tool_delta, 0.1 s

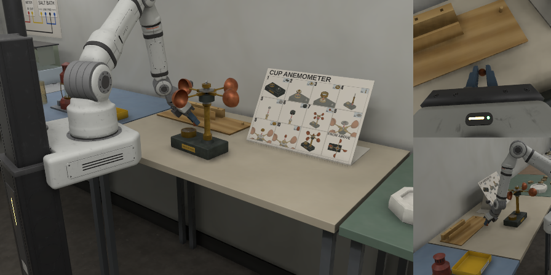R -58 555 1724, 55 78 30, 50 -2 -87, 17. Base. Camera 594, -1 34 94, 100 2 0

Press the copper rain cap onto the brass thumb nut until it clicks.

R538511461495507489483 B500500500
